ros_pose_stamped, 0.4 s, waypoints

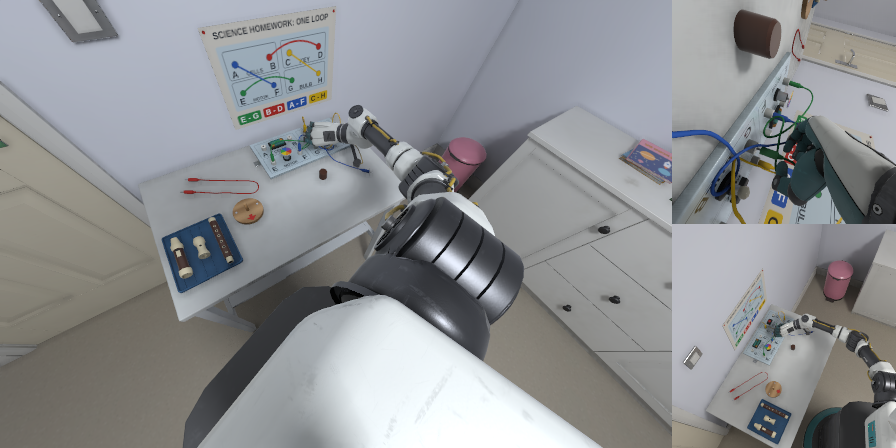R 553 -595 71, 81 -40 -42, 44 90 0, 6, tips 17 32 107, 18 62 108, 7 43 75, -10 40 66, -21 39 59. Base. Head -52 57. Camera 76 -61 639, 26 -43 -87, -78 -62 7
pose: {position: {x: 0.5534, y: -0.5951, z: 0.0713}, orientation: {x: 0.193, y: 0.821, z: -0.120, w: 0.524}}
gripper: {position: 0.0061}
thumb: {thumb_x: 0.0174, thumb_y: 0.0318, thumb_z: 0.1065}
index: {index_x: 0.0177, index_y: 0.0624, index_z: 0.1080}
middle: {middle_x: 0.0066, middle_y: 0.0435, middle_z: 0.0746}
ring: {ring_x: -0.0097, ring_y: 0.0399, ring_z: 0.0658}
little: {little_x: -0.0214, little_y: 0.0388, little_z: 0.0593}
base: {forward: 0.0000, left: 0.0000, turn_left: 0.000}
head: {pan: -0.906, tilt: 0.991}

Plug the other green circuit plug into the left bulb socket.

pose: {position: {x: 0.5523, y: -0.5955, z: 0.0709}, orientation: {x: 0.193, y: 0.821, z: -0.121, w: 0.524}}
gripper: {position: 0.0000}
thumb: {thumb_x: 0.0174, thumb_y: 0.0358, thumb_z: 0.1065}
index: {index_x: 0.0188, index_y: 0.0573, index_z: 0.1080}
middle: {middle_x: 0.0066, middle_y: 0.0435, middle_z: 0.0747}
ring: {ring_x: -0.0097, ring_y: 0.0399, ring_z: 0.0660}
little: {little_x: -0.0208, little_y: 0.0390, little_z: 0.0590}
head: {pan: -0.903, tilt: 0.991}
